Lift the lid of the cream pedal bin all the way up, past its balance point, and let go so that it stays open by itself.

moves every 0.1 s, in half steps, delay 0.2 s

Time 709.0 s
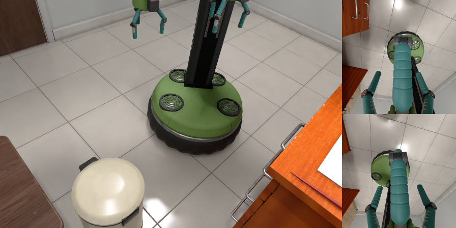C545 R489605451500600500400500501102e438535496 L550584434500600500400500501102e619536426

hold
R500502500 L500504500
R500510500e500510500 L500510500e500510500
R500524500e500524500 L500522500e500524500
R500538500e500538500 L500536500e500538500
R500548500e500548500 L500548500e500548500
R500558500e500558500 L500560500e500556500
R500568500e500568500 L500570500e500562500
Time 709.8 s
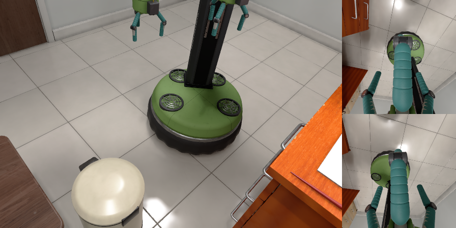C545 R489610451500600500400500501102e438541496 L550589434500600500400500501102e619542426

R500566500e500566500 L500566500e500562500
R500562500e500562500 L500562500e500560500
R498556499e500556500 L500556500e500558500
R500556500e500556500 L500556500e500556500
R500556500e500556500 L500554500e500556500
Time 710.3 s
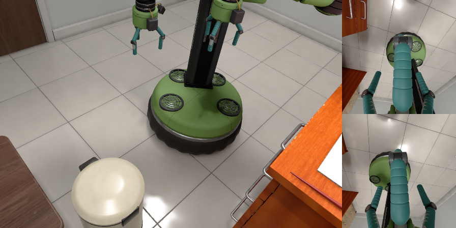C545 R489623451500600500400500501102e438554497 L550602434500600500400500501102e619555426

R500556500e500556500 L500556500e500556500
R500554500e500556500 L500554500e500556500
R500554500e500554500 L500556500e500556500
R500558500e500558500 L500558500e500558500
R500556500e500556500 L500556500e500556500
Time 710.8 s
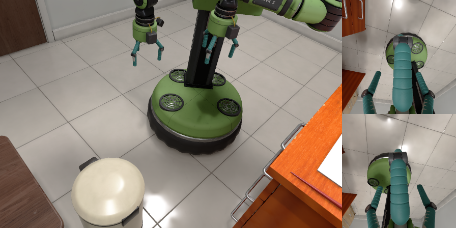C545 R489635451500600500400500501102e438566497 L550614434500600500400500501102e619567426

R500554500e500554500 L500552500e500554500
R500552500e500552500 L500550500e500552500
R500554500e500552500 L500552500e500552500
R500552500e500552500 L500554500e500552500
R500548500e500548500 L500550500e500548500
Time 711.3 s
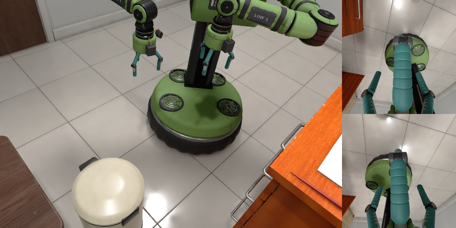C545 R489647451500600500400500501102e438578497 L550626434500600500400500501102e619578426

R500544500e500544500 L500546500e500546500
R500538500e500538500 L500538500e498540499
R500528500e501530498 L500528500e498534499
hold
hold
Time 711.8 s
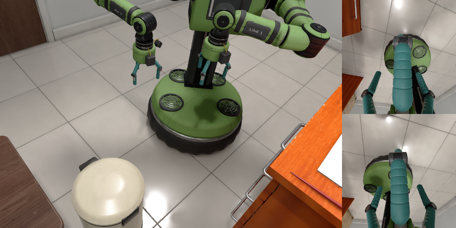C545 R489657451500600500400500501102e438587497 L550636434500600500400500501102e619588426

hold
hold
hold
R484526477491508503460
R470550452482518505460
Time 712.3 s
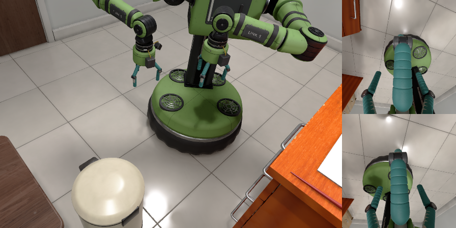C545 R489657451500600500400500501102e438588496 L550637434500600500400500501102e619589426

R453572431471526507460
R447578422467528506460
R443580420463528508460
R443578420461528507460e506554509
R445578421459528506478
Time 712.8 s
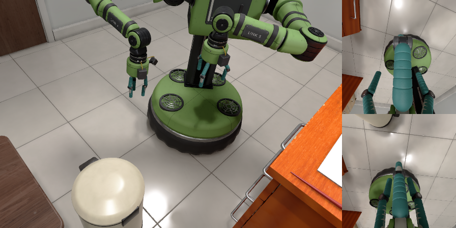C545 R480671438494598482402497517022e438595497 L550637434500600500400500501102e619589426

R446574424459528503500
R447570425457526502500
R446568427457526502500
R448564428458524501500
R451562430457524499500
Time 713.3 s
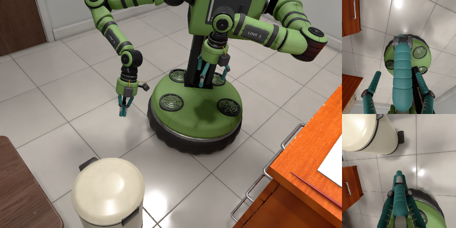C545 R469686422485589457407502537002e441609500 L550637434500600500400500501102e619589426

R452558433456522497500
R455556435456522497500
R454552437456520494500
R457550439456520494500
R459548440455520491500
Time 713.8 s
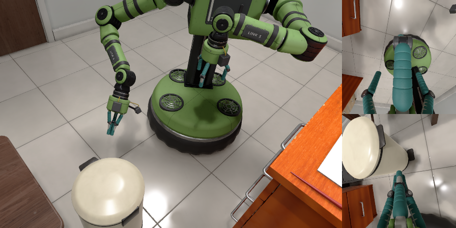C545 R458699407478572435414518549002e450628505 L550637434500600500400500501102e619589426

R461546444458520491500
R465540452464520490500
R470532462470516491500
R483520476480510494500
hold
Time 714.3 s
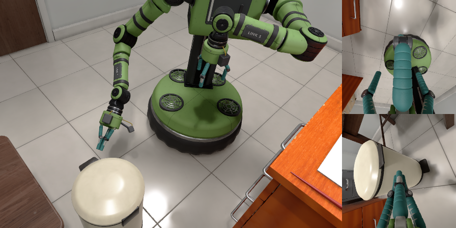C545 R450708396472553420423538552002e468647505 L550637434500600500400500501102e619589426

hold
hold
hold
R496504481
R494510459498502499500
R492512441
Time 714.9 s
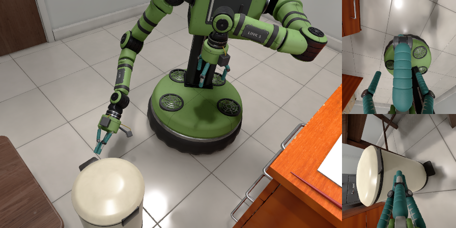C545 R449710394471550418425541552002e472650503 L550637434500600500400500501102e619589426

R491508438
R492494451
R492478465
R494460484498498499500
R496444492496496499500e456470511
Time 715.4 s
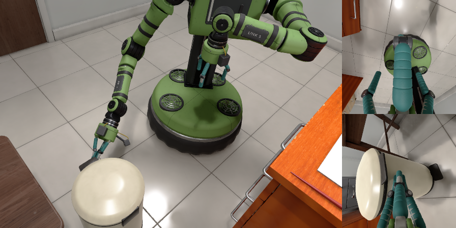C545 R447710383471550418425541552002e474650492 L550637434500600500400500501102e619589426

R501424496492492497500
R506402492489490498500
R513382485487490498500
R520372478485488497500
R530368467485488497500
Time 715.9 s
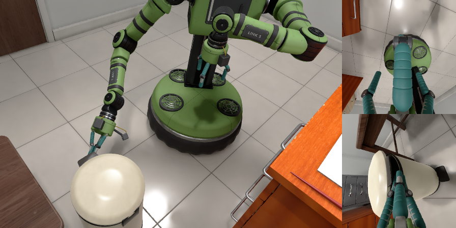C545 R448694381475546415424545546002e463642496 L550637434500600500400500501102e619589426

R537370460485486497500
R546376451484488499500e465458476
R553382444484486499500e476466464
R561390435485488497500e488476453
R568398430485486497500e502486443
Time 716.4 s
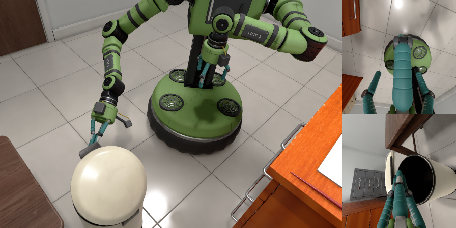C545 R456667373484536408421551534002e455633493 L550637434500600500400500501102e619589426

R575408423485486497500e515496435
R580418419484486499500e527504429
R584430412483488496500e540510421
R588442410485488497500
R591456407485488497500
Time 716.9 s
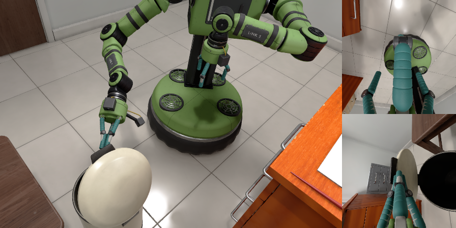C545 R471648356493526404419555521002e458632479 L550637434500600500400500501102e619589426

R589466409487488498500
R583480418487488498500
R569488431488490499500
R551498450491492499500
R535502466
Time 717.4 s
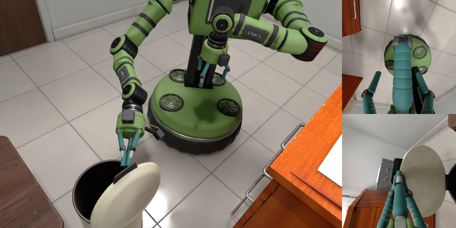C545 R489640338502516401419558508002e472634462 L550637434500600500400500501102e619589426

R520502482
hold
hold
hold
hold
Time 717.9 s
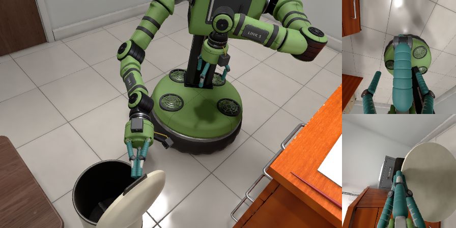C545 R494640333504514401419558505002e476635458 L550637434500600500400500501102e619589426

hold
R497502501
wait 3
R488498528
R478494560500500500540
R465492590500500500540
R463490603498498499540e429504592
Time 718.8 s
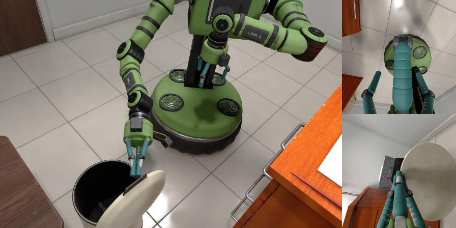C545 R492640337504514401419558506006e474636462 L550637434500600500400500501102e619589426

R460490608498500499540
R461490609500500500540
R463490603500500500540
R467490591500500500524
R478494560
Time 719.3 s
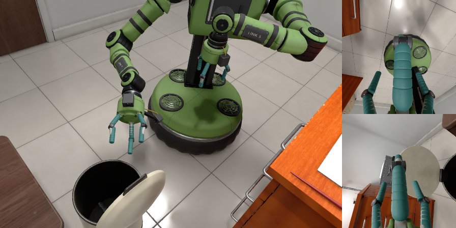C545 R484638360504514401419559505094e460636482 L550637434500600500400500501102e619589426

R488496531
hold
hold
hold
hold
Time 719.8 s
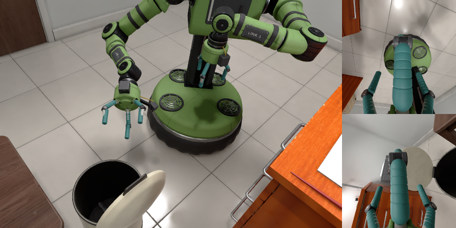C545 R481637367504514401419559505102e456634490 L550637434500600500400500501102e619589426

hold
R503502499
hold
R503500499
hold
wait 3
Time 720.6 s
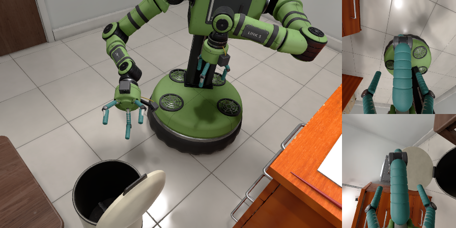C545 R482638367504514401419559505102e457635490 L550637434500600500400500501102e619589426

hold
hold
hold
hold
hold
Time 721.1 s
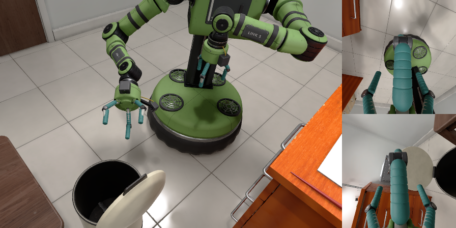C545 R482637367504514401419559505102e456635490 L550637434500600500400500501102e619589426

done
